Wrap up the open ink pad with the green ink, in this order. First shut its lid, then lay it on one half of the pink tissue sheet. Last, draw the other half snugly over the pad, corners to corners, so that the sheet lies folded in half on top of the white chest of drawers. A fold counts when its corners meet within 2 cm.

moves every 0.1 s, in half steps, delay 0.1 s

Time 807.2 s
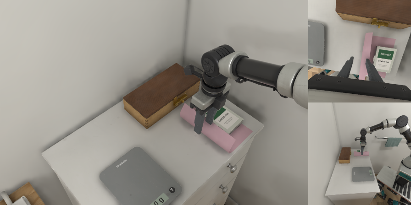C549 R542703398496600496572506569048e590605330

R550530547482500518500
R550526549482500518500
R548522547482500518500
R543518540484500517500
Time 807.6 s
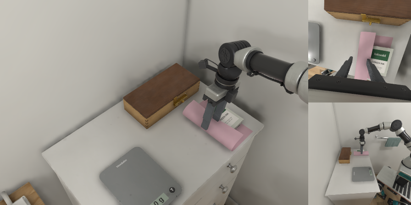C549 R549707405486598486571520568055e596615338

R535514533489500513500
R526512524
R519510516
R509508509498500502500
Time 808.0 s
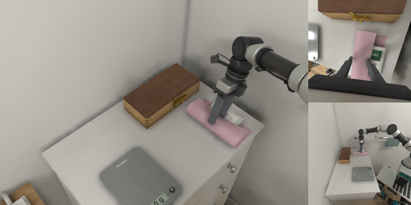C549 R555709411478595479569530566055e600625344

hold
hold
hold
hold
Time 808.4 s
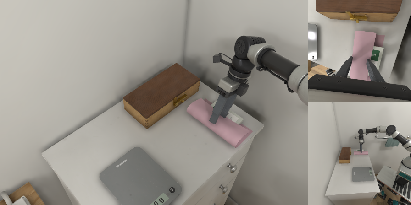C549 R557710412478595478568531566055e600627345

R500502500
hold
R502502502502500498500
R506504505504500496503
R507504507505500494500
R509504509507500493505
R509506511509500491500
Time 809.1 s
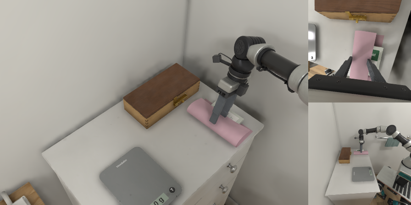C549 R557711412479596480569529566058e599626345

R509506509511500489503
R507506507
hold
hold
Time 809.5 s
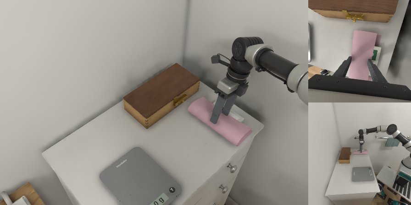C549 R558711413484598485570522568063e599624343

hold
hold
R502506500509500493500
R502510500516500483500e492466481
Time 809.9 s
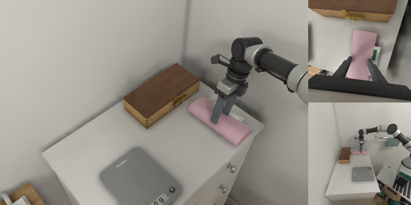C549 R559711414485598486570521568063e598623343

R500514500522500476500e482454474
R500514500526500474500
R496514498526500474500
R496514496526500474507
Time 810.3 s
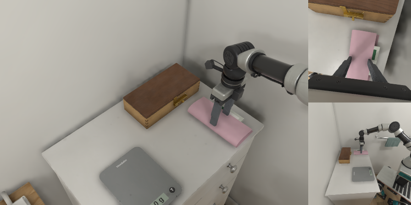C549 R559713414497600497572504569063e596617340

R494512495524500474500
R492512495522500476512
R494512495520500478500
R494510495518500482505
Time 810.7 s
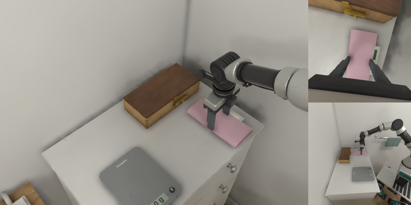C549 R558715413511599510571485568076e590610335

R496508496513500485500
R498506498511500491500
hold
R500502500502500498497
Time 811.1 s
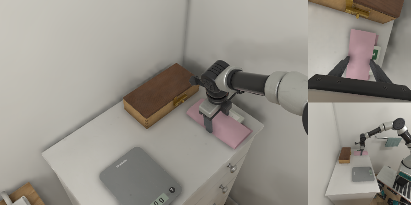C549 R558716413518597517570475567081e585608333

R500502500500500498490
hold
R500504500500500500509
hold
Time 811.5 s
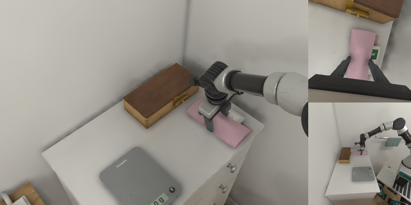C549 R558716413519596518570473567071e584607332

hold
hold
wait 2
R498496500498500502500
R496492498493500505495
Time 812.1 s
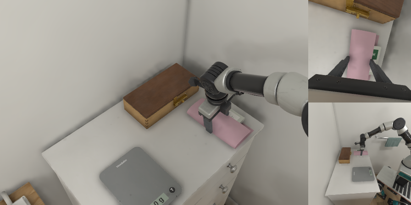C549 R558716413519596518570474567080e584607332

R493490493491500509500
R491488491489500513490
R491492491482500518489
R494492495476500526500
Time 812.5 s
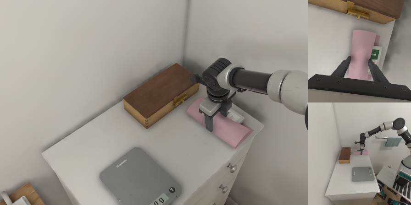C549 R557715412514598514571480568064e586608333

R496492498469500531500
R500490500467500535500
R502488502471500532500
R506490505478500524503
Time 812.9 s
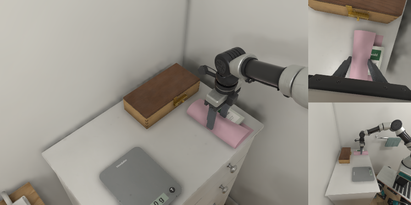C549 R556713411499600498572502569064e593613337

R507494509487500515500
R509496511493500507504
R511500511
R511500509
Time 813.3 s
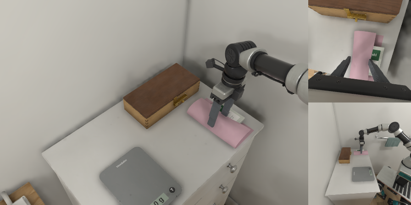C549 R557712412490599491572513569071e597618341

hold
hold
hold
hold
R496500498504500496500
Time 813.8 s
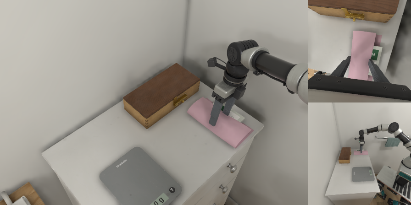C549 R558712413490599491572514568071e598619341

R493500493509500491500
R487504489515500485500
R483508484520500480500
R487512487518500480500
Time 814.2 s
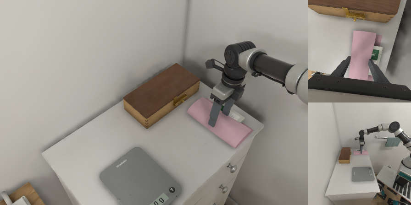C549 R557712413494600494572509569071e596616339

R491514491516500483500
R498510498
R504508502
R507504507
